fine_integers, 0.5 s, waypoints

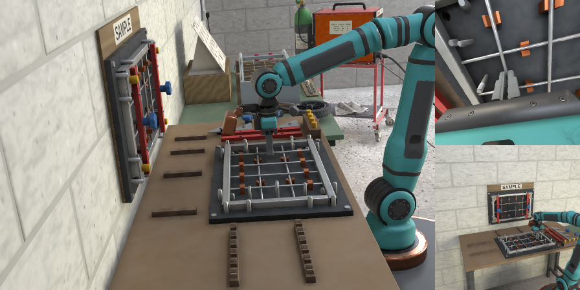R 458 112 41, 0 0 -100, -9 100 0, 5. Camera 380 1728 663, 14 -93 -34, -99 -12 -8
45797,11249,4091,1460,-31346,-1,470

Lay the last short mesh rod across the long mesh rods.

45817,11254,3681,1461,-31371,-1,4070
